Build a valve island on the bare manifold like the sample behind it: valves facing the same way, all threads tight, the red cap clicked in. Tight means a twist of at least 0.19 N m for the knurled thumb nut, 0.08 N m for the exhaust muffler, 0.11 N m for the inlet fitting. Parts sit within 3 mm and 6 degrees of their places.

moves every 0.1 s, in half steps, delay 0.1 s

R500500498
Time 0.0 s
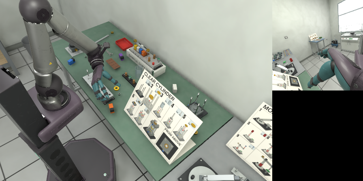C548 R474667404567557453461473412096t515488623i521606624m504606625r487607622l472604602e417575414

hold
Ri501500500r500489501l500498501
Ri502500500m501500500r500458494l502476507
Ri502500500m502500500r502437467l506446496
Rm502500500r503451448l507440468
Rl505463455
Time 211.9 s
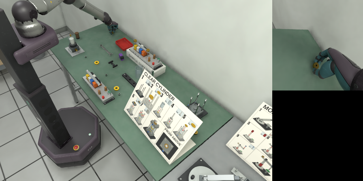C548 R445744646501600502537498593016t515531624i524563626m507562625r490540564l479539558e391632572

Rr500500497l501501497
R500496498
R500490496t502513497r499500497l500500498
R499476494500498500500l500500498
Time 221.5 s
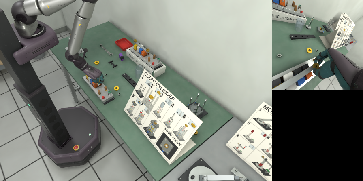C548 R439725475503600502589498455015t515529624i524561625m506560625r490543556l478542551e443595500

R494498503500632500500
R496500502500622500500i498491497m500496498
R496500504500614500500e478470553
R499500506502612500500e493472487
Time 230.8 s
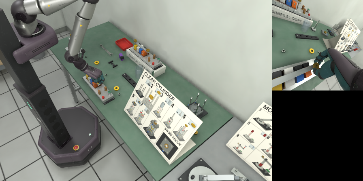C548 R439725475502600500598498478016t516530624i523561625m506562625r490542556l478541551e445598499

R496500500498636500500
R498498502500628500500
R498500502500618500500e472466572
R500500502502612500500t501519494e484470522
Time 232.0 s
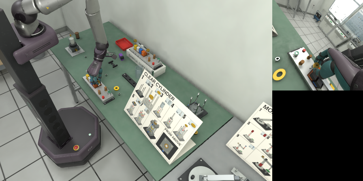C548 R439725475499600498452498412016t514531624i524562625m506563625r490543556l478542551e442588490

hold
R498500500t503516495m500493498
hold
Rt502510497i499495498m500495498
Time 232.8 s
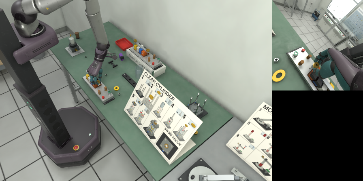C548 R439725475499600498452498412020t514530624i524564626m506565626r490543556l478542551e442588489

R498500500500416498500t500492500m500506500r500499502l500499504
R498498498500392498500t500495500i500504500m500503500r500500505l500499503
R496498500500382500500r500499504l501499506
R492496501500382500500r500499507e486514610
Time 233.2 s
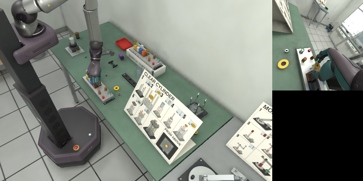C548 R439726475501600498494498400034t514522624i524572626m506572625r490542559l478540554e441587499

R492498501500386502500l501499504e495522567
R492498501500386502500r500499503e506530517
R494500501502384502500r500500502
R494502501502376500500r500500501
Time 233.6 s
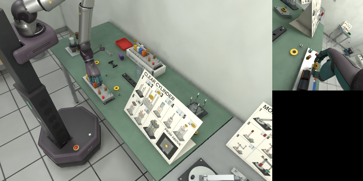C548 R439725474500600497559497420035t514522624i524572626m506572625r490540565l479539559e441591510

R496502504504368500500
R496500504504358500500
R494500505506352499500
R492500503504348500500
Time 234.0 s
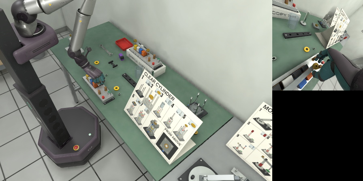C548 R439725475501600498598498479035t514522624i524572626m506572625r490540566l479539559e444597502

R492500501504346500500
R494498499504344500500
R494498497504344500500e507552507
R493498495502344500500
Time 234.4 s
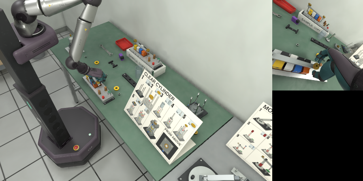C548 R439726475502600500582498558035t514522624i524572626m506572625r490540566l479539559e446604499

R495498494502344500500
R497498494500342502500
R499498494500342502500
R502498496500344502500
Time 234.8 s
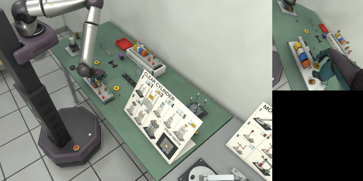C548 R439726475501600502523498597035t514522624i524572626m506572625r490540566l479539559e446610504

R502498498500344502500
R502498500500344500500
R502498500500344500500e464542609
R500498502500344502500
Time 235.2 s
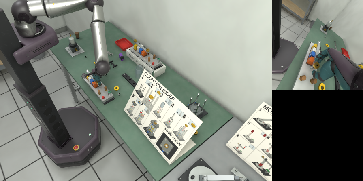C548 R439725475499600501435499576035t514522624i524572626m506572625r490540566l479539559e442618520

R500500502500346502500
R500500502500346502500
R500500502500346500500
R498498502500344500500
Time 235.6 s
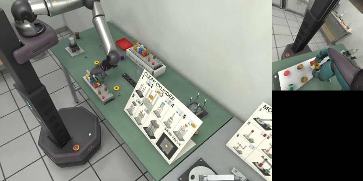C548 R439726475498600500400498503035t514522624i524572626m506572625r490540566l479539559e433623539

R498498504500344500500
R498498504498344500500
R496498502498344500500
R496498502498356500500
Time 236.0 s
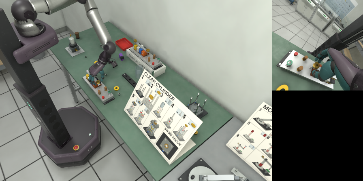C548 R439726475499600500423499436035t514522624i524572626m506572625r490540566l479539559e421623553

R496496500498378500500
R496496500498412500500
hold
R498498498498476498500
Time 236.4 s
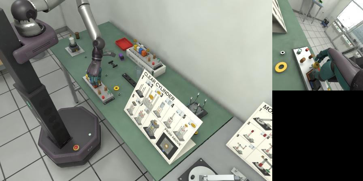C548 R439725476499600499479498402035t514522624i524572626m506572625r490540566l479539559e408619564

hold
hold
hold
hold
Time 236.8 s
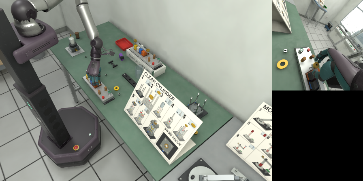C548 R439725476500600498482498402035t514522624i524572626m506572625r490540566l479539559e407619565

R498500498500504500500t501511501i500489500m500489500
R500500498500506500500t501504499i500497499m500498499
R500500498t500503500i500495500m500496500
Rt500504500m500495500
R500500498502504500500t500503500i499500500m500495500
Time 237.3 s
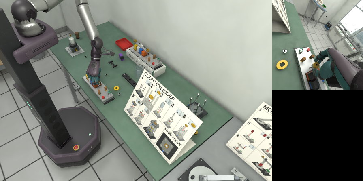C548 R439725476500600498480498402024t515527624i524566626m506566625r490540566l479539559e407619565

R500500498502506500500t500504500m500496500
R500500498500522500500t500503499i500496499m500498499
R500500498500544500500t501508498i500493499m500495498r500500498l500500498
R500500498500584500500t502513496i499491498m500492497r500500497
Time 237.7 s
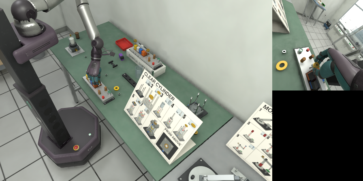C548 R439725476500600498474498403019t514530624i524564625m506563626r490540566l479539559e408621564

R502500498500620500500t502512496i499494498m500493497r500500497l501500497
R502500496500646500500i499493498r500500497
R502500496500658502500t502513496m499493497r500500497l501501497
R502498496500662502500t503515496i499492498r500500497
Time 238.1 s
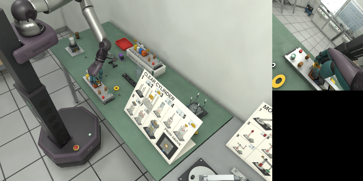C548 R439726476500600498423499436016t514531624i524563625m507562625r490540562l479539556e420624554

R502498496502664502500m499492497r500500497l500500498
R499498494502666500500t503516495i498492498r500501497l500500498
R497498494502666500500l500500498
R497498494502666500500
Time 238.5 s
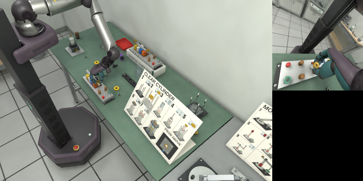C548 R439726475499600499401499517016t514531624i524563625m506562625r490541558l479540553e436622534

R497500494502666500500m500493497r500501498l500501499
R496500496502668500500
R496500496502668500500
R496498496502668500500t504516495i499491497r499502499l500501499e524460403
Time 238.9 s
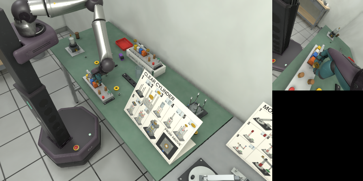C548 R439726475499600501450499587016t514531624i523563625m506562625r490542556l478541552e444617515

R496498496502668498500
R494498499502668498500
R494498499500666498500
R494498501500666500500
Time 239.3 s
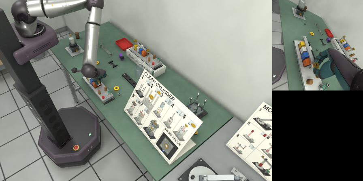C548 R439726475501600502536498593016t515531624i524562625m506561625r490543556l478542551e446610503

R494498501500666500500
R494500501500666500500e496450484
R494500503500666500500m500495498
R494498503500662500500
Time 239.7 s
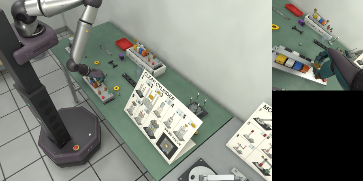C548 R439726475502600501595498532016t515530624i524562625m506560624r490543556l478542551e445602498

R494498503500658502500e480458560
R494498503500650502500
R496498502500644500500
R496498504500636500500
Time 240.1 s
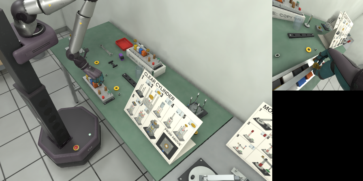C548 R439726475502600499588498452016t515529624i524561625m506560624r490543556l478542551e443595507

R496498504500624500500i499493498m500497499
R498500504500612500500e473466563
R501500506502604500500e489472505
R503500506502608500500e509472419
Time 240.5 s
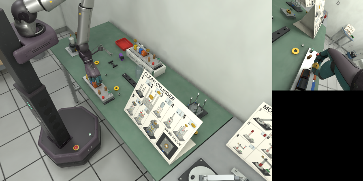C548 R438726475501600497540497409016t515529624i524561625m506560625r490543556l478542551e439590516

R502500504504618500500e519480365
R500500502504622502500
R500500502504614502500
R500500504502592504500
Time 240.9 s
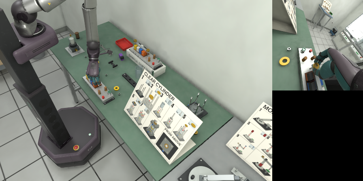C548 R439726475501600497481497402016t513530624i524561625m506561625r490543556l478542551e442588497

R500500502502560502500
Rt506518495m500495498
hold
hold
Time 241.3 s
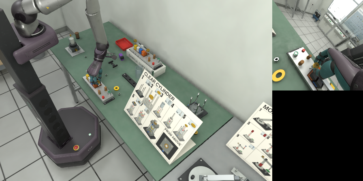C548 R439726475499600498450498413016t514531624i524562625m506561625r490543556l478542551e442588490

hold
Ri498491497
R502500500502498500500t502509498i499495499m500497499
R502500500502496500500t500501500i500499500m500499500
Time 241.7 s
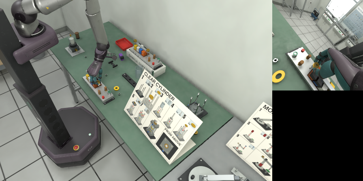C548 R439726475499600498449498414016t515531624i524562625m506561625r490543556l478542551e442589490

R500500500502486500500t500498500i500502500m500502500
R500500500500468500500t500496500i500504500m500504500
R500500500500444500500t501493500i500508500m500509500r500499502l500499501
R498500500500416500500t501493500m500509500r500498504l500499504
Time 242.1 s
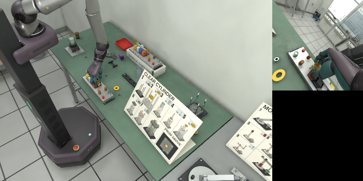C548 R439726475499600498457498410023t514527624i524566626m506565625r490543556l478542551e442588493

R496498502500396500500t500496500m500505500r501496505l500499503
R494498503500388500500t500499500r500499506l501499505
R492498503500386500500r500500504e484514612
R492498501500388502500r500501503l500500503e493524567
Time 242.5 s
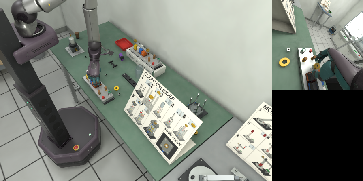C548 R439726475501600498509497400034t515522624i524571626m506571625r490540562l478540556e440588510

R492498501500386502500r500500502l500500502e506530515
R494500501502384502500r500500502
R494502503502378500500
R494502505504368500500l501500501
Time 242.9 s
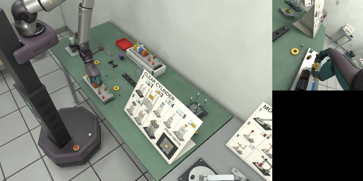C548 R439726474501600497564497424034t515522624i524571626m506571625r490541565l478540558e441593510

R495502507504360500500
R494500505504350500500r500499501
R492500503504344500500l500499501
R492500501504340500500
